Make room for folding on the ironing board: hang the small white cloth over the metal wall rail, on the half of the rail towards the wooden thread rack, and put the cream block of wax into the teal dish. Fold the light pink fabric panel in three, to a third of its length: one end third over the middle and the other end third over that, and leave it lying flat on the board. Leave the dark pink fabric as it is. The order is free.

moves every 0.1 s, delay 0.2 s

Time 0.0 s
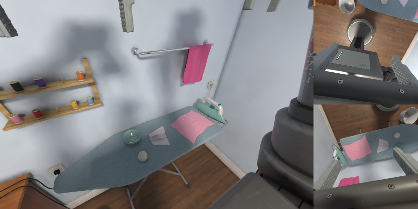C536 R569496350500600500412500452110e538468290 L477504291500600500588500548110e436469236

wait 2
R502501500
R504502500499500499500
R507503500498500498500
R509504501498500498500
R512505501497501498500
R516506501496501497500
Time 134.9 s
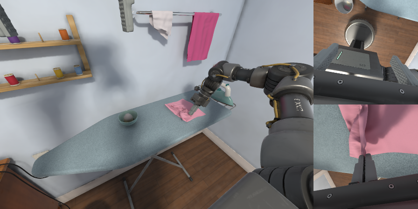C536 R553619389454587485577548541002e607544341 L477504291500600500588500548110e436470236

R506504503
hold
R499500499
hold
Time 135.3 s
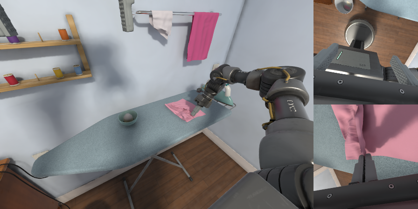C536 R556622390450584481573553542002e606546342 L477504291500600500588500548110e436470236

hold
hold
R501501501498500503500
R502503501496500507500
R503506501494500511500
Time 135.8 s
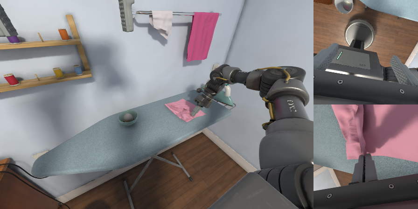C536 R556622390449584481573554542002e606546343 L477504291500600500588500548110e436470236

R504506501493500512500
R504505501494500510500
R502503501497500507513
hold
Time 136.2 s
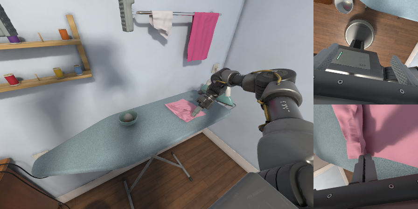C536 R557624391438574474564567536002e602550345 L477504291500600500588500548110e436470236

R500500500499500501500
R500499500
R500500500500500500500
hold
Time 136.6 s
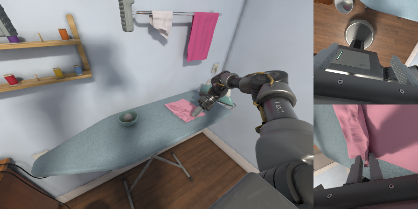C536 R558624391435570472561571535015e601551347 L477504291500600500588500548110e436470236

hold
hold
R506492502
R511486505
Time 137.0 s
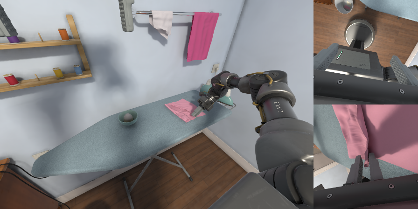C536 R558624391434570473561571535015e601551346 L477504291500600500588500548110e436470236

R510483508501500499500
R504485509503501497503
R494489512507502494500
R484494515511502491505
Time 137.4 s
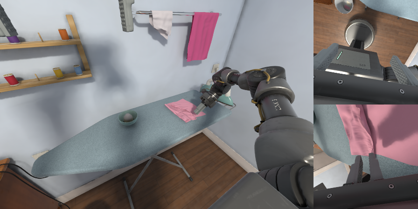C536 R561618394435572474563569536015e599546347 L477504291500600500588500548110e436470236

R478496517514503490500
R476495519515503489503
R476495519515503489500
R475495519515504489500
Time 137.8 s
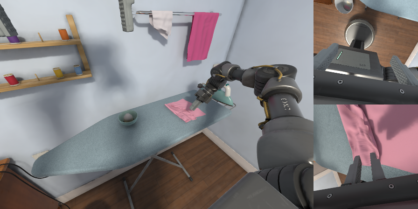C536 R555617400444582488571555543023e602545345 L477504291500600500588500548110e436470236

R475495519515504489500
R475494519515503489504
R475494519515503489500
R476495519514504489500
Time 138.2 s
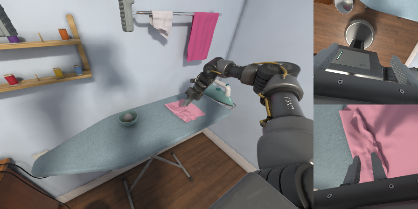C536 R543614409460591511582530550027e600542346 L477504291500600500588500548110e436470236

R477495518514504490500
R479495516513503491503
R484495512510502492500
R489497508506501495500
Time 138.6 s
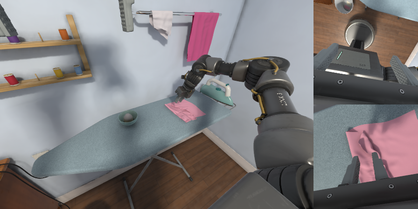C536 R534612416474592531587508549030e592539349 L477504291500600500588500548110e436470236

R495498504503501498500
hold
hold
R500500500
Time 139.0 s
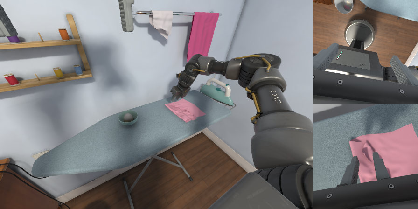C536 R531611418479591537588501548030e588538350 L477504291500600500588500548110e436470236

hold
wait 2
R499500499
hold
hold
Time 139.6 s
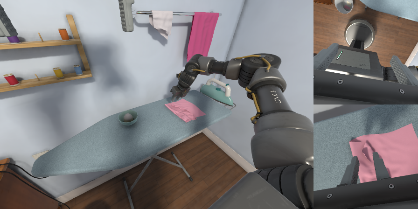C536 R531611419479591537588501548030e588538350 L477504291500600500588500548110e436470236

R500500500
hold
R500501500500498499500
R500504500500494499500
R499507499499490499500
R500510498498487499500
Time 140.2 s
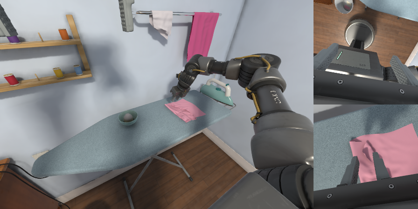C536 R530612418479591536587500550030e588538351 L477504291500600500588500548110e436470236

R499511499498485498500
R499511499498485498500
R498510499498488499500
R499510500499493500500
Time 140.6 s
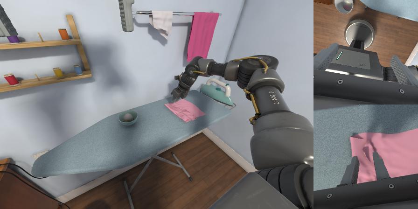C536 R530616418475592529576500565030e586540351 L477504291500600500588500548110e436470236

R498510502500497500500
R497512502
R496513503
R496512503500500500500e493503503
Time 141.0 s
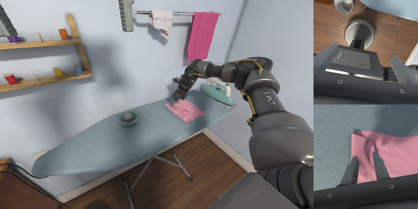C536 R529620418472593526569500572030e585542352 L477504291500600500588500548110e436470236

R497509502
hold
R500501500
hold
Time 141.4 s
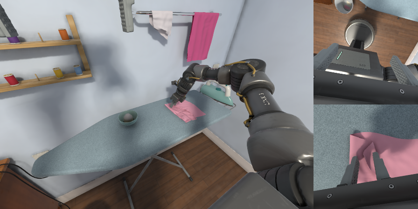C536 R528625419473593525569501572030e583543353 L477504291500600500588500548110e436470236

R500499500500500500490
R500499500500500500490
R500500500500500500490
R500500500500500500477
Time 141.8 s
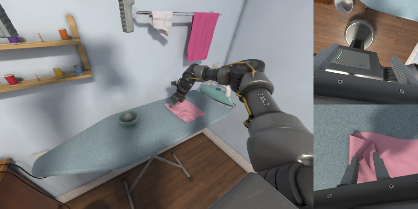C536 R528625420473593526569501572030e582543353 L477504291500600500588500548110e436470236

hold
hold
hold
hold
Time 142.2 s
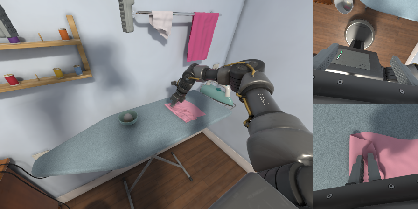C536 R528625420472593525569501572003e582543353 L477504291500600500588500548110e436470236

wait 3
R501496503498502502500
R503491507496503504500
R504487511494505507500
R504487512492506508500
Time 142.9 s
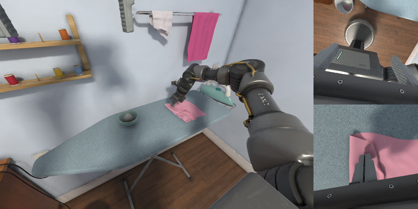C536 R529624421471593524570503571001e582543354 L477504291500600500588500548110e436470236

R505491512491506510500
R505495511491506511500
R505500511491507513500
R504504510491506513500
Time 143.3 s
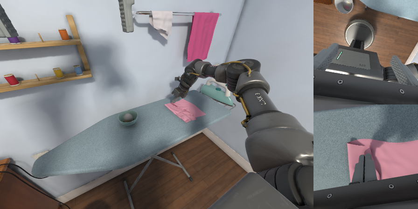C536 R530620425463591518574517565001e579544354 L477504291500600500588500548110e436469236

R505506509491506513500
R505506509491506513500
R504506509491506513500
R504505508492505512500
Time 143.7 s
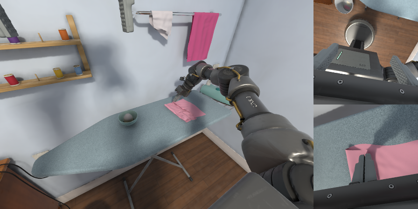C536 R533621429446584509574542553001e571552357 L477504291500600500588500548110e436470236

R503503506495504509500
R503502504497502506500
R501501502498501503500
R500500500
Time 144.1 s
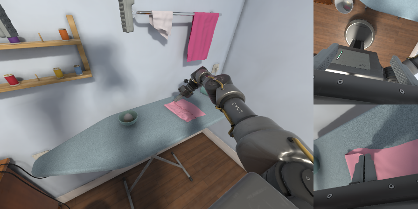C536 R534623432435576505570556544001e566560358 L477504291500600500588500548110e436469236

hold
hold
hold
hold
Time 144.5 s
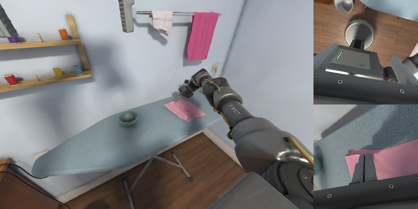C536 R534623433433574504569559542001e564563358 L477504291500600500588500548110e436470236

R501499500
hold
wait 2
R502502500499501504500
R504503500497501507500
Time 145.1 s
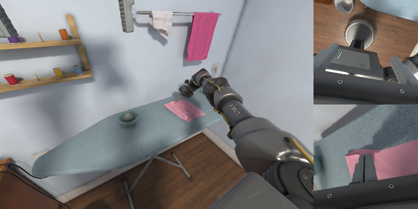C536 R535623433433574504569559542001e565563358 L477504291500600500588500548110e436470236

R505504500497501507500
R503503500497500505514
R502502500
hold
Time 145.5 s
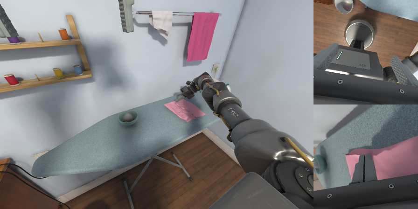C536 R536624433428569503564566540001e565568358 L477504291500600500588500548110e436470236

hold
hold
R500500500500500501500
hold
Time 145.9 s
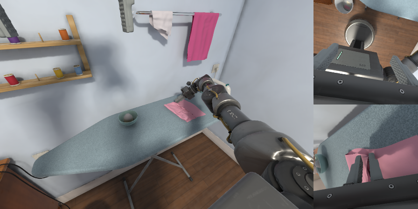C536 R536625433427568502563567539015e565571357 L477504291500600500588500548110e436470236

hold
hold
R506492499e508489501
R513485499e517481501
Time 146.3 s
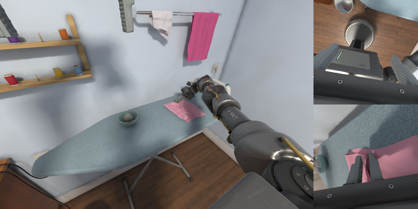C536 R536625433426568502563567539015e565571357 L477504291500600500588500548110e436470236

R518482498501500499500e521477499
R519485497502500497503
R520490496506500493500
R522494494509500489500
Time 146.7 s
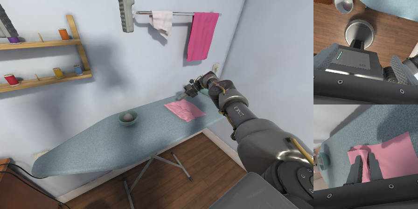C536 R543619432427569503564566540017e573562357 L477504291500600500588500548110e436470236

R524497491511500487500
R526498490512500486505
R527499490513500485500e538481481
R527499490513499485500e536488481
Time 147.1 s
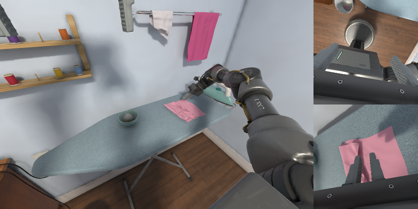C536 R552617429440579514574547548023e590548351 L477504291500600500588500548110e436470236

R526499491512499485500e535493481
R526498491512500485504e532498481
R524497492512500486500
R523497492511500487500
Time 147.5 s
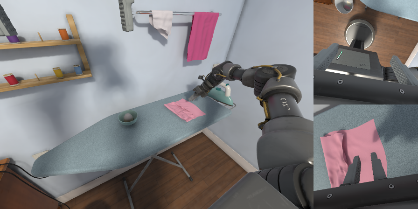C536 R564617425458586529581521555027e605545343 L477504291500600500588500548110e436470236

R518498495509500490500
R512499496506500493500
R506500498
hold
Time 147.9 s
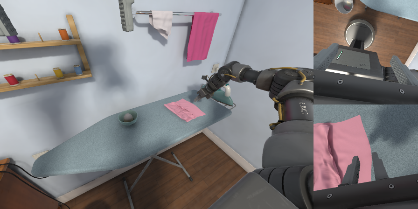C536 R571616423470586540582503557027e612545338 L477504291500600500588500548110e436470237

hold
hold
R499503501496501498500
R497506503492501496500e478497516
R495510505488501493500e463496525
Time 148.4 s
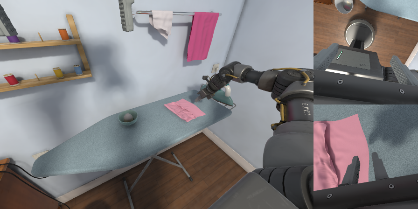C536 R572616423471587541582501557027e612545338 L477504291500600500588500548110e436470236

R495513505485502492497
R494514506483503491500
R495514505484503491500
R495511503486502493500
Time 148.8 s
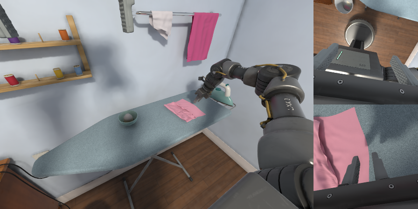C536 R570621425480595524584504554026e593544350 L477504291500600500588500548110e436469236

R496508502490502495500
R497506503495501497500
R499508502
R501510500500500499500
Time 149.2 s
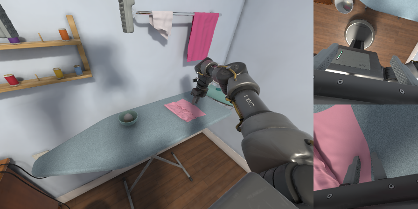C536 R569625426489599507586506551024e567550357 L477504291500600500588500548110e437469236

R501510500
R501507500
hold
hold
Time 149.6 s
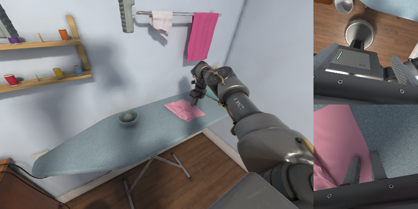C536 R568629426490599506586505551023e566552358 L477504291500600500588500548110e436470237

R500503500499500500494
hold
R499503500500500501500
hold
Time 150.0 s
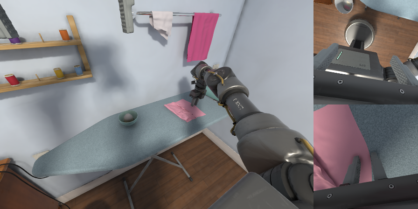C536 R569629427491599506586504551020e566552358 L477504291500600500588500548110e436470237

hold
hold
R499503500499500501491
R499503500499500501491
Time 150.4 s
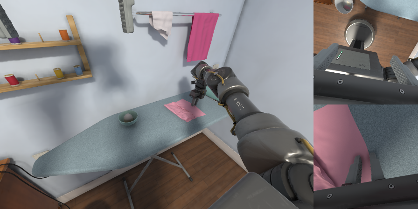C536 R569629427491599507586504551018e566552358 L477504291500600500588500548110e436470237

R499503500500500501491
hold
R499503500500500500504
hold
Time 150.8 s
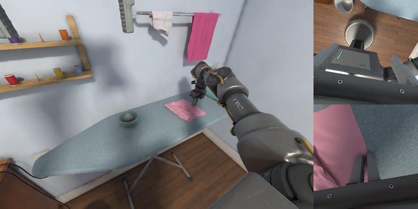C536 R569629427490599507586505551008e567552358 L477504291500600500588500548110e436470237

R499503500500500500497
R499503500500500500496
hold
R500503500499500501496
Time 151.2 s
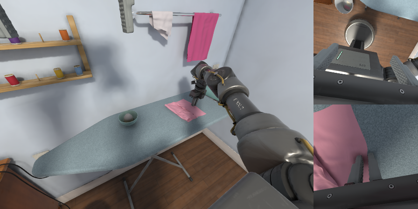C536 R568629427491599507586504551011e567552358 L477504291500600500588500548110e436470237

R501504501500500500504
R501503501500500500500
R501503501500500500495
hold
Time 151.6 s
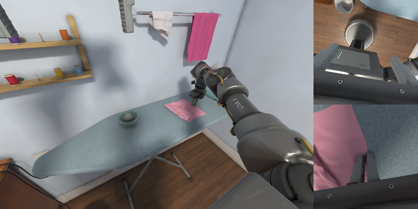C536 R568629426491599507586505551007e566552358 L477504291500600500588500548110e437470237

hold
hold
hold
hold
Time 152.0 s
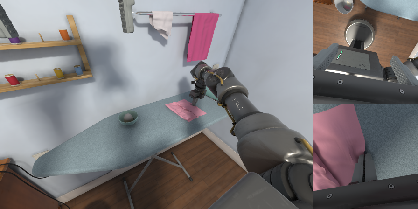C536 R568629427491599506586505551001e566553358 L477504291500600500588500548110e437470237

hold
hold
R500502499502500497500
R498499498505500493500
R496495497507500489500
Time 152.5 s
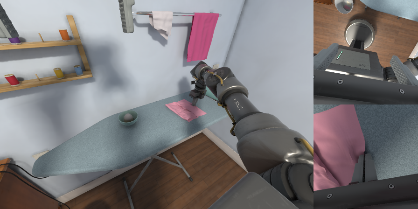C536 R568629427491599507586505551001e567552358 L477504291500600500588500548110e437470237

R494490496509500486500
R493486495511500484500e522487493
R491486494512499484500
R489489493511498484500
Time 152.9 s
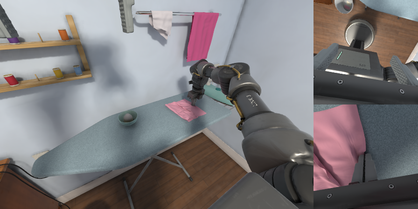C536 R566626425508598517585485550001e578545355 L477504291500600500588500548110e436470236

R487493492510497483500
R485495490509496483500
R484496489508496485500
R484495489506497489500e481493503
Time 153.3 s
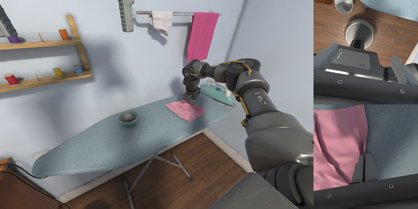C536 R562622422527591531578461548001e578543355 L477504291500600500588500548110e436470236

R484495488504498492500e480490502
R485495489e484490501
R486496489e487490500
R491498493
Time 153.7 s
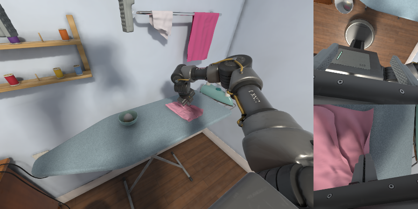C536 R555620417540582541567443547001e570539356 L477504291500600500588500548110e436470236

hold
hold
hold
hold
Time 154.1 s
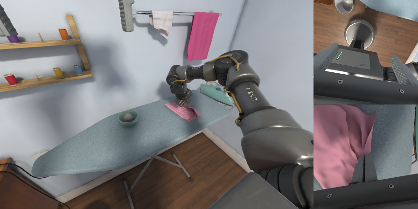C536 R552619415540582541567443547001e568537356 L477504291500600500588500548110e436470236

hold
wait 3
R494497496501500499500e494493499
R488494491e486487499
R483493488501500498500e483488499
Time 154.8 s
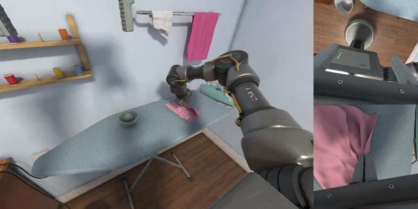C536 R552619415540582541567443547001e567536355 L477504291500600500588500548110e436470236

R483495488501500497500e481490499
R485497490502500497500e480490498
R488499491e484491498
R493500494e491496499
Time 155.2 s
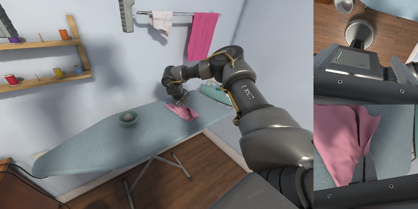C536 R545617410543580543565440546001e559532355 L477504291500600500588500548110e436470236

Re497499500
R500500500500500499500
hold
hold
